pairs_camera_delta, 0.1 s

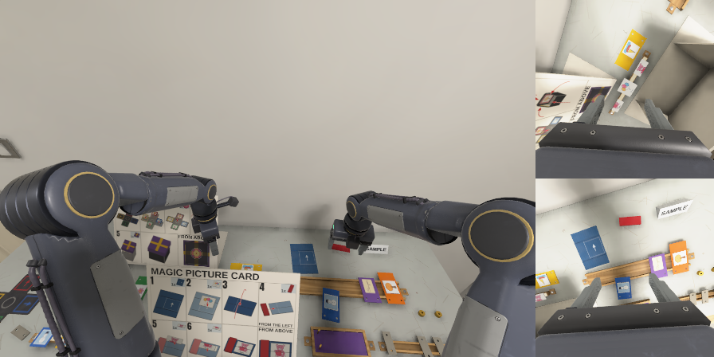R 255 229 721, 3 71 70, 98 13 -17, 86. L -181 208 720, 0 80 60, 36 56 -75, 72. Base. Camera 818, 0 -80 -61

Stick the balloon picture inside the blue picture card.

R: position x=+21 y=+10 z=+66 rotation rx=+3.0 ry=+0.7 rz=-0.1 | L: position x=-16 y=+45 z=+27 rotation rx=+0.5 ry=+8.3 rz=+6.3 | base forward=+0 left=+0 turn_left=+0.0
